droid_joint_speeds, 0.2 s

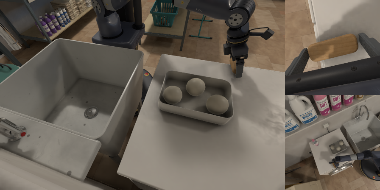R joints -71 72 23 10 65 152, 266 719 320, -3 37 -93, 99 11 1, 110. Torso joints 440. Camera 829 489 732, -57 -22 -79, -31 95 -4

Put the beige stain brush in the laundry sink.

[0.00, 0.01, -0.03, 0.00, 0.02, 0.01, 0.36, 0.000]
